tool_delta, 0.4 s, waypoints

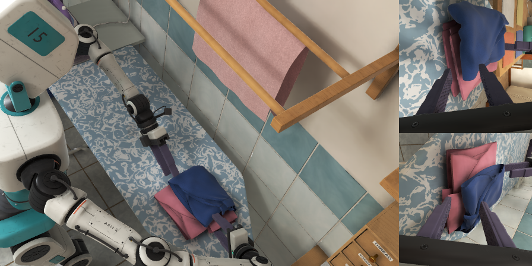R 244 1284 578, -32 59 75, -23 -81 54, 55. L 85 1290 769, 50 62 -60, 39 -78 -48, 52. Base. Camera 1361, 12 80 59, 99 -14 0

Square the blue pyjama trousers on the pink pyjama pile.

R502502502500502499500 L498501502500498501500 B500500500
